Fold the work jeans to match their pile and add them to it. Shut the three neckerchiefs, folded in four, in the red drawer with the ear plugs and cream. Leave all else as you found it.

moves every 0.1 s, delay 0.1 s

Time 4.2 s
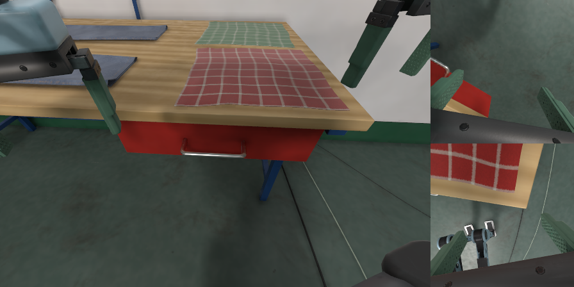C544 R562529318500600500595499532110e621485269 L452537292499600500405499468110e394503247 E481545

hold
R500499500 L500499500
R500496500e500495499 L500496500e500501502
R500491499e500490498 L500491499e501501504
R500488499e499486497 L500488499e501498503
R500485499e499482496 L501486499e502494502
R500482500e499478496 L501482500e503489500
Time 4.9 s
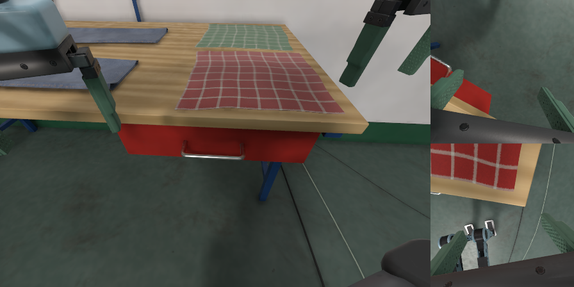C544 R561529319500600500595500532110e620483269 L452537293499600501405500468110e394506250 E481545

R500479500501500500500e499476496 L500478500e504486500
R500476500e498475496 L500476500e504485499
R500476499e498475496 L500477500501500500500e504484499
R500478499e498476497 L500478500e503483498
R500479500e498476497 L500479500e504483498
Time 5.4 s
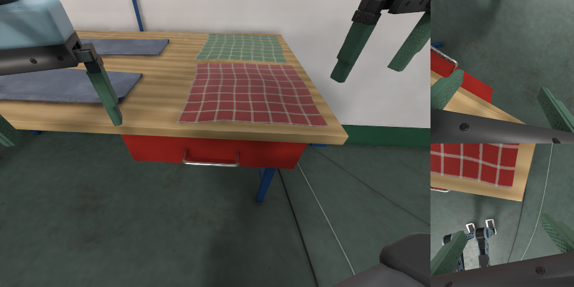C544 R560529323500600501595499532110e617483272 L450537297499600501405500468110e395511253 E481545

R500479501e498476497 L500479500e504482498
R500480500e499477497 L500480500e503482498
R500480500e499478498 L500480500e503482498
R500479501e498477497 L500479500e504481498
R500481501e498479498 L500481500e503482498
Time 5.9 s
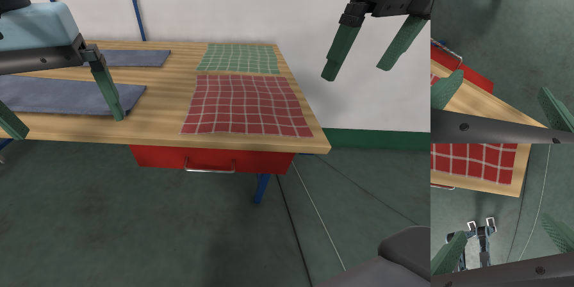C544 R558531327500600501595499532110e615483274 L449538301499600501405500468110e395514256 E481545

R500482500e499480498 L500482500e503483498
R500482500e499480498 L500482500e503483498
R500479500e498479498 L500479500e503482499
R500479500e499479498 L500480500e503482499
R500479500e499479498 L500479500e503481499
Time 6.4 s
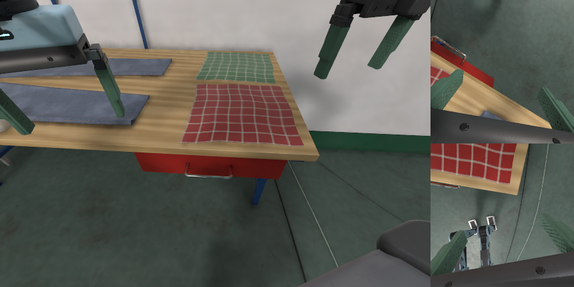C544 R557531331500600501595499532110e613483277 L448539304499600502405500468110e396515258 E481545

R500480500e499479498 L500480501e503481499
R500479500e498479498 L500479501e503481499
R500479501e498479498 L500479500e503481499
R500480500e499480498 L500480500e502482498
R500480500e499480498 L500479500e503481499
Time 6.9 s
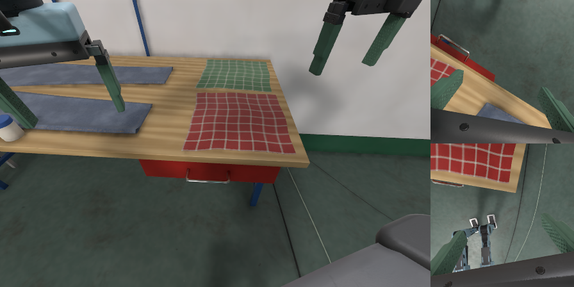C544 R556531334500600501595499532110e611483279 L447539308499600501405500468110e396517260 E481545

R500479500e499480498 L500479500e503481498
R500481500e499481498 L500481500e502482498
R500482500e499481498 L500482500e502482498
R500480500e499480498 L500481500e502482498
R500478500e499479498 L500479500e503481498
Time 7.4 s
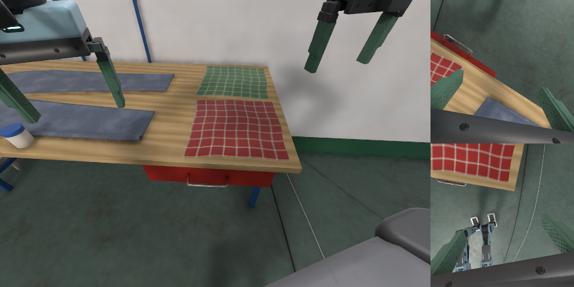C544 R555531336500600501595499532110e609483280 L446539310499600501405500468110e397517262 E481545

R500479500e499479498 L500479500e503480498
R500480500e499479498 L500480500e503480497
R500479500e499478497 L500479500e503479497
R500479500e499478497 L500478500e503479497
R500480500e499478497 L500480499e503480497
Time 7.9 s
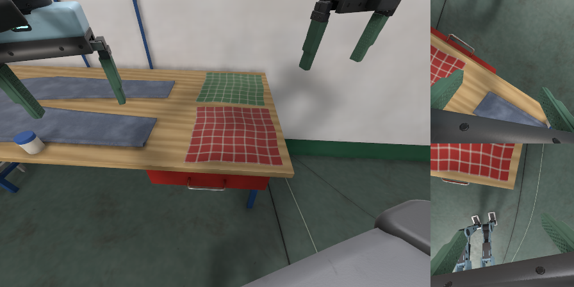C544 R554532340500600501595499532110e607483283 L445540314499600502405500468110e397518265 E481545

R500480500e499477497 L500480499e503479496
R500479499e499476497 L500479500e504478495
R500479500e498476497 L500479501e505477494
R500483501e498477497 L500483500e504479494
R500488501e498479498 L500488500e504482493
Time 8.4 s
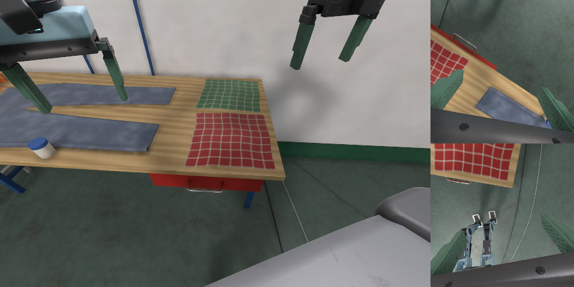C544 R552535347500600501595499532110e603484289 L442542321499600501405500468110e397521269 E481545

R500491501e498485499 L500492501e504487495
R499496501e498492500 L499497501e503494498
R500500501499500500500 L499501501499500500500
R500498501
R500499500
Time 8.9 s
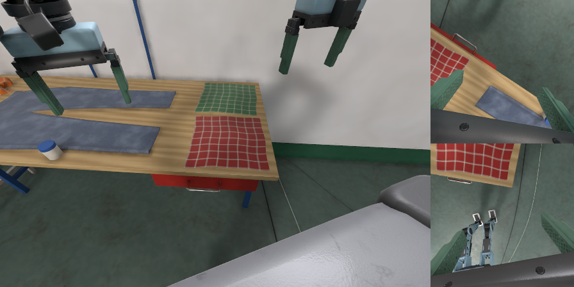C544 R550539352501600500595499532110e601487294 L441547326499600500405500468110e397524272 E481545

hold
hold
L500499500
E512493
E535480
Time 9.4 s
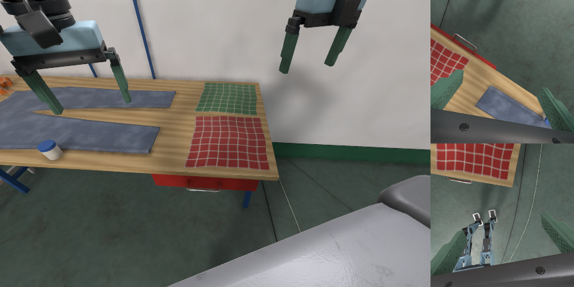C544 R550539352501600500595499532110e601487293 L441547326499600501405499468110e397524272 E482545

E560466
E571461
E559467
hold
hold
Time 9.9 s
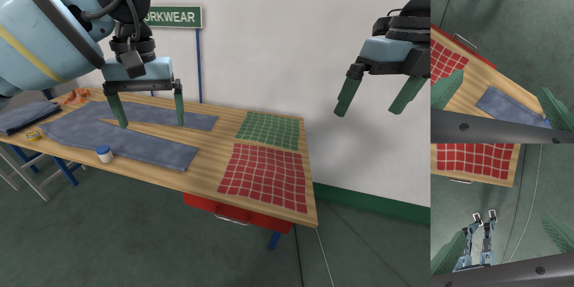C535 R583542330501600500600499503110e614490259 L470550337499600501400499497110e413527298 E498536

hold
hold
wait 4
B501501500
B502503499
B503505499
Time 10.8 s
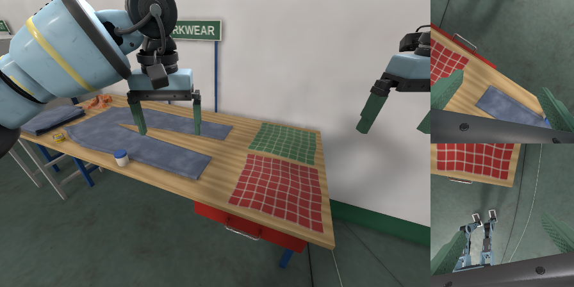C534 R586542327501600500600499500110e615490256 L474550338499600501400499500110e415528301 E500535

B504507498
B505509498
B506510497
B507511497
B508513497
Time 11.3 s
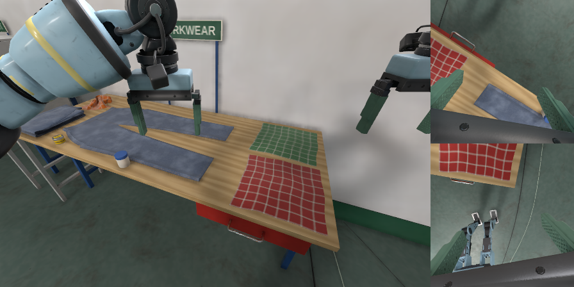C534 R586542327501600500600499500110e614490256 L474550338499600501400499500110e414527301 E500535

B509514497
B510516496
B511518495
B512519495
B513520495
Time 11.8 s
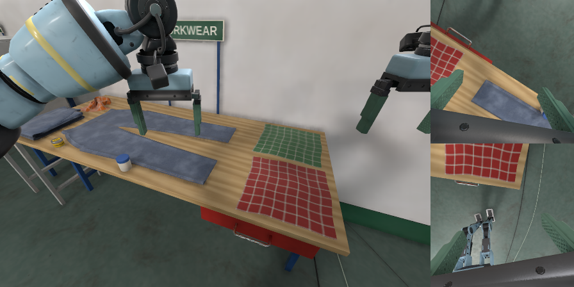C534 R586542327501600500600499500110e614490256 L474550338499600501400499500110e414527302 E500535

B514522495
B515523494
B516524494
B516526493
B517528493
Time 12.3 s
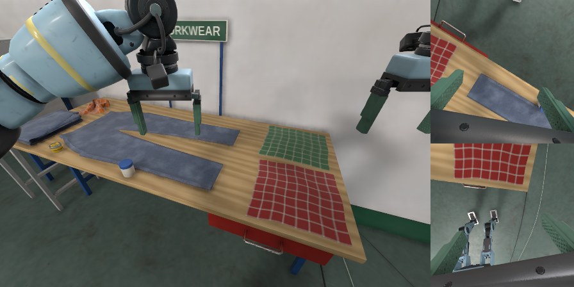C534 R586542327501600500600499500110e613490256 L474550338499600501400499500110e414527302 E500535

B518529493
B519529493
B519530492
B520532492
B521532492
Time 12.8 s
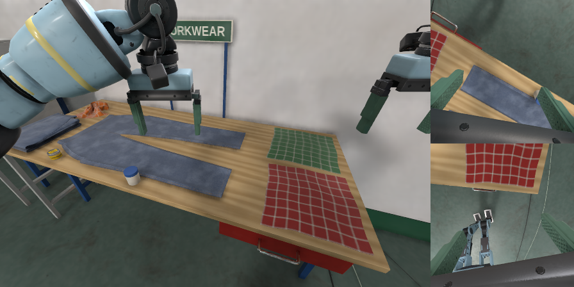C534 R586542327501600500600499500110e613490256 L474550338499600501400499500110e413527302 E500535

B521533492
B521534491
B522536491
B523537491
B524537491
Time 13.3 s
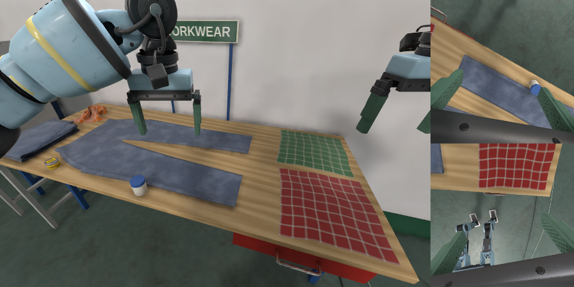C534 R586542327501600500600499500110e613490257 L474550338499600501400499500110e413527302 E500535

B524537490
B524538490
B524538490
B525538491
B526540490
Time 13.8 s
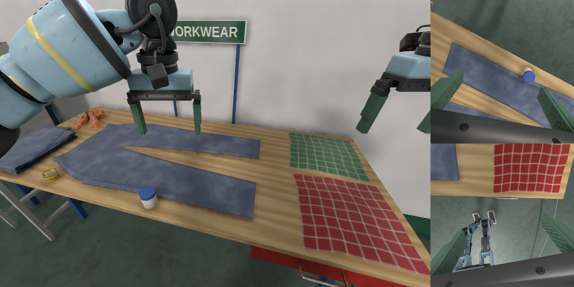C534 R586542327501600500600499500110e613490257 L474550338499600501400499500110e413527303 E500535

B525540490
B525540490
B525540490
B526540490
B526540490
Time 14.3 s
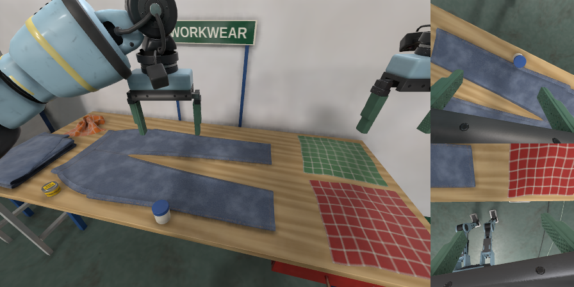C534 R586542327501600500600499500110e613490257 L474550338499600501400499500110e413527303 E500535

B526540490
B526540489
B526541489
B525540490
B525540490
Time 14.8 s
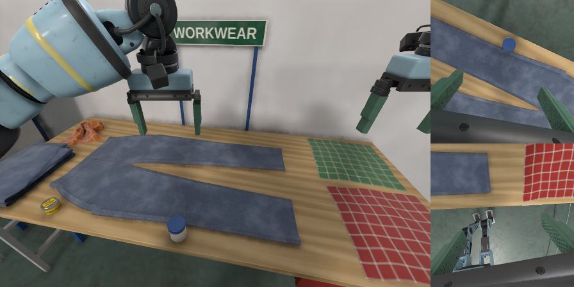C534 R586542327501600500600499500110e613490257 L474550338499600501400499500110e413527302 E500535

B525539490
B525539490
B524538491
B524538491
B524538491
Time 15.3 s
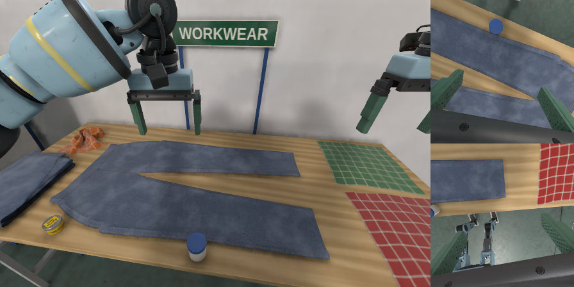C534 R586542327501600500600499500110e613490256 L474550338499600501400499500110e413527302 E500535

B523537490
B523536490
B523535491
B522535492
B521534492
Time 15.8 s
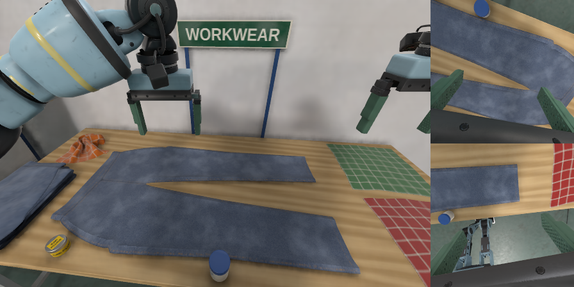C534 R586542327501600500600499500110e613490256 L474550338499600501400499500110e413527302 E500535

B521533492
B520532492
B519530492
B519529492
B518529493
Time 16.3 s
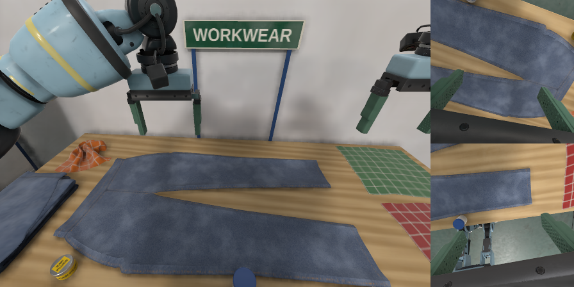C534 R586542327501600500600499500110e614490256 L474550338500600501400500500110e414527302 E500535

B517528493
B517526493
B516524494
B514523494
B514522494
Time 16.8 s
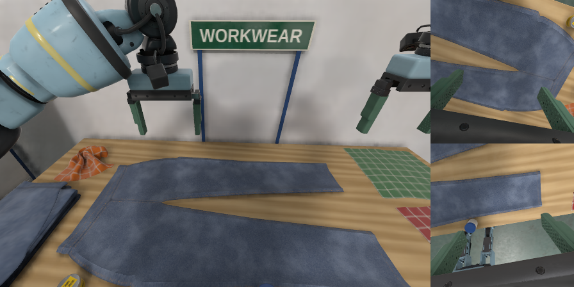C534 R586542327501600500600499500110e614490256 L474550338500600501400500500110e414527302 E500535

B513521495
B512519496
B511517496
B510516496
B509515496
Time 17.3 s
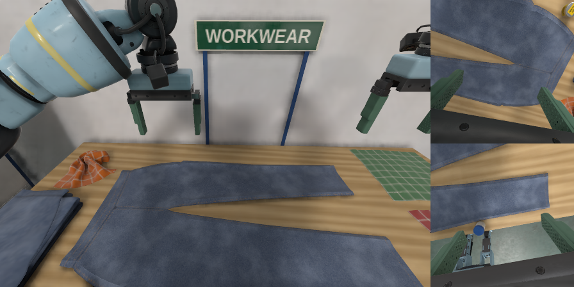C534 R586542327501600500600499500110e614490256 L474550338500600501400500500110e414527301 E500535

B508513496
B507511497
B506510498
B505508498
B504507498
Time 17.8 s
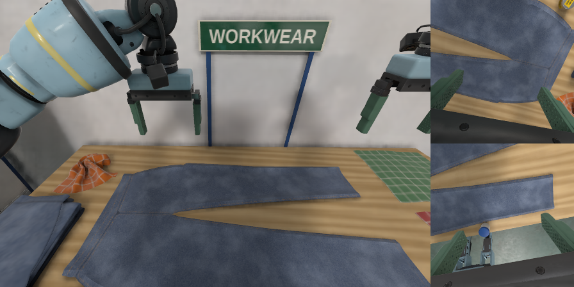C534 R586542327501600500600499500110e615490256 L474550338499600501400499500110e415527301 E500535

B503505499
B502503499
hold
hold
hold
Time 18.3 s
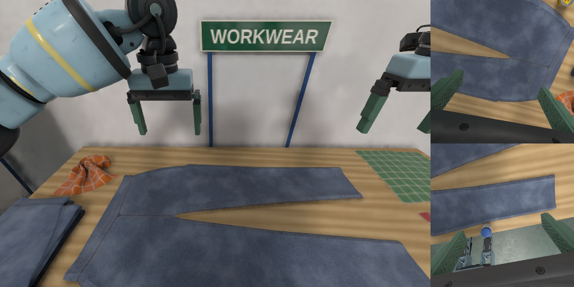C534 R586542327501600500600499500110e615490255 L474550338500600501400500500110e415527301 E500535

hold
hold
E502504
E518521
E542549
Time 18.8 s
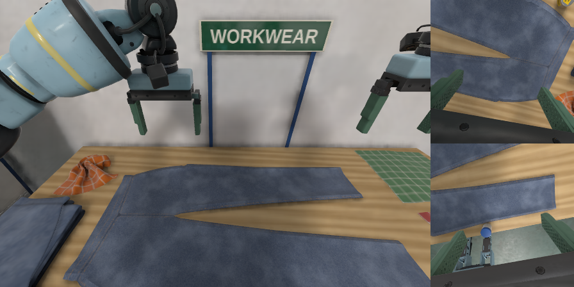C534 R586542327501600500600499500110e615490255 L474550338499600501400499500110e415527301 E500535

E565574
E572583
E559568
hold
hold
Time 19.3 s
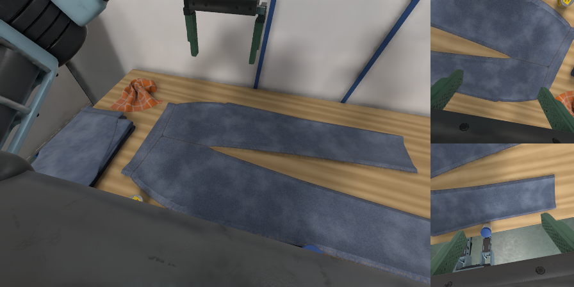C555 R612536301501600500595499469110e617484224 L508544345500600501405499531110e441521328 E518556

hold
hold
hold
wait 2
B502498500
B507492500
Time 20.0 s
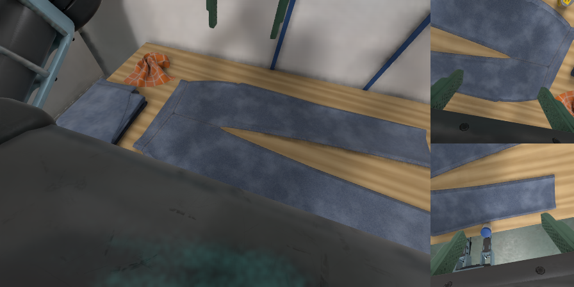C557 R614535298501600500594499466110e617483221 L512543346500600501406500534110e444521331 E520558

B515484499
B523477499
B527473499
B528471499
B527472499
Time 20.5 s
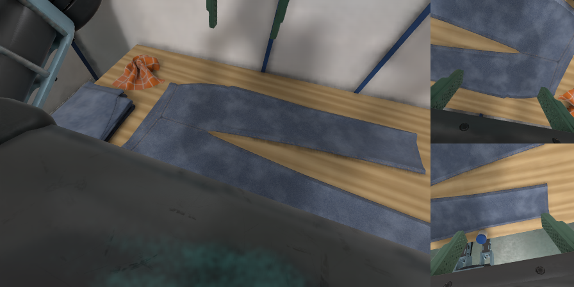C557 R614535298501600500594499466110e616483220 L512543346500600501406499534110e443521331 E520558

B522477499
B515485499
hold
hold
hold
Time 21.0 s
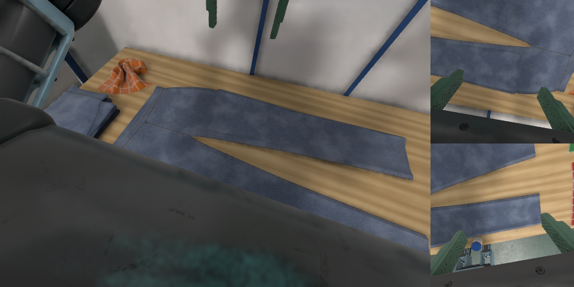C557 R614535298500600500594500466110e616483220 L512543346500600501406499534110e444520331 E520558

hold
hold
hold
hold
hold
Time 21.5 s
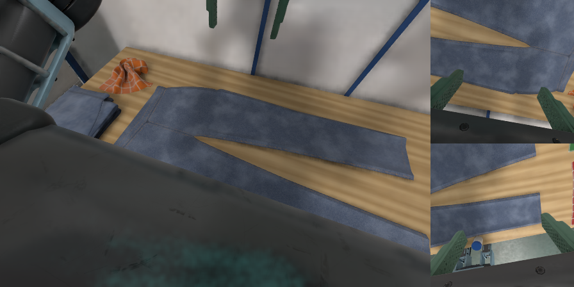C557 R614535298501600500594499466110e617483220 L512543346500600501406499534110e444521331 E520558

hold
hold
hold
R500507501499500500500e503507502 L500507501499500500500e501509503
R500516502e506517505 L500517502e502520507
